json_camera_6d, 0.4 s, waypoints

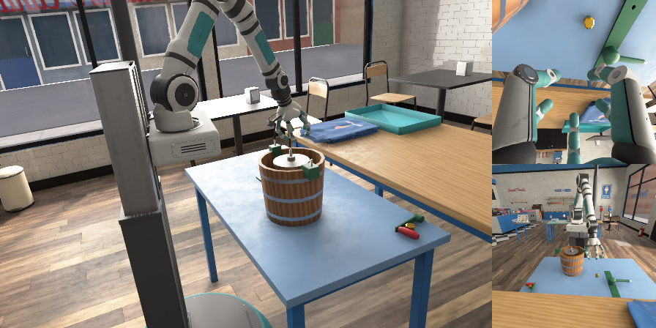R 211 -129 1495, 38 74 55, 26 -66 71, 77, tips 0 -46 146, 44 -14 147, 27 38 147, -27 38 147, -44 -14 146. Base. Camera 1412, -10 -92 -37
{"arm": {"position": [0.211, -0.129, 1.495], "rotation": [-0.889, 0.122, 0.442, 0.262, -0.657, 0.707], "gripper": 0.077, "thumb": [0.000, -0.046, 0.146], "index": [0.044, -0.014, 0.147], "middle": [0.027, 0.038, 0.147], "ring": [-0.027, 0.038, 0.147], "little": [-0.044, -0.014, 0.146]}, "base": [0.000, 0.000, 0.000]}

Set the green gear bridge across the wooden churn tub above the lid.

{"arm": {"position": [0.194, -0.080, 1.643], "rotation": [-0.737, -0.190, 0.648, 0.656, -0.428, 0.621], "gripper": 0.077, "thumb": [0.000, -0.046, 0.146], "index": [0.044, -0.014, 0.147], "middle": [0.028, 0.038, 0.147], "ring": [-0.027, 0.038, 0.146], "little": [-0.044, -0.014, 0.146]}, "base": [0.000, 0.000, 0.000]}
